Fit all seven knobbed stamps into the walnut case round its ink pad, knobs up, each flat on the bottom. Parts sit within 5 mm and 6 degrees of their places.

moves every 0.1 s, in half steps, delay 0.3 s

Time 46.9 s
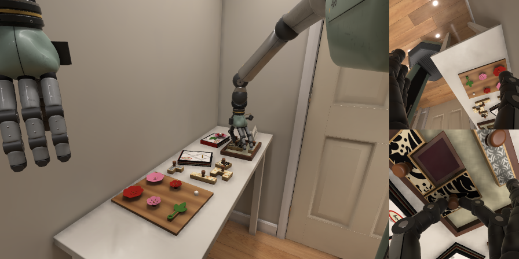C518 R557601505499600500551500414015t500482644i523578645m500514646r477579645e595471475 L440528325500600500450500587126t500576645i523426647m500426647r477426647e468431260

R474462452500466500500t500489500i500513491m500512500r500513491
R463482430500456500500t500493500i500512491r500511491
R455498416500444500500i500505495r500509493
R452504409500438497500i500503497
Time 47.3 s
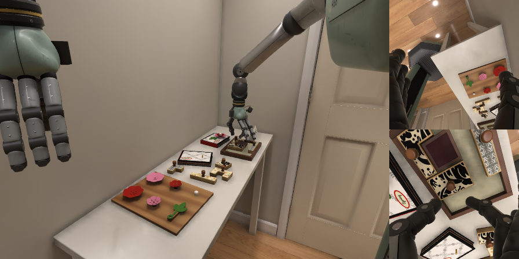C518 R554591500499600500564500423040t500470645i523595636m500528646r477593637e602466475 L441528325500600500450500587126t500576645i523426647m500426647r477426647e468431260

R449506405500436497500i500504496
R449504405500436500500i500504496r500501499
R452504409500440500500i500505496
R454504412500448500500
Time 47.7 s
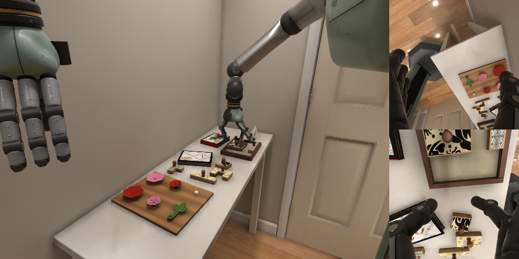C518 R545591483500600500588500453048t500466645i523596635m500532646r477602630e598466475 L440528325500600500450500587126t500576645i523426647m500426647r477426647e468431260

R465504429500464500500
R476502451498478501500i500504496
R489500476498490501500i500503497
R498498491
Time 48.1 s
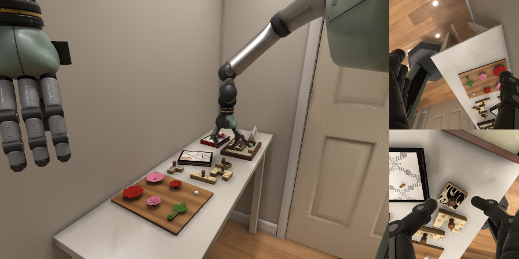C518 R533593463500600501600500495048t500466644i523599632m500532646r477603629e586469475 L440528325500600500450500587126t500576645i523426647m500426647r477426647e468431260

hold
R502498499500500500500i500503498
hold
Ri500504497
